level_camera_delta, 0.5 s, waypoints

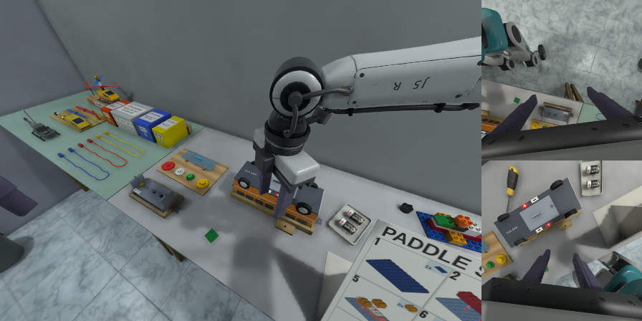R 73 336 222, 0 100 0, 40 -1 -91, 58. L -410 227 148, 0 100 0, -99 0 11, 128. Base. Head 6 43. Camera 532, 0 68 73, 100 0 0

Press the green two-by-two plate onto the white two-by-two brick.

R384517497500482500500 L500500500500500500500 B500500500
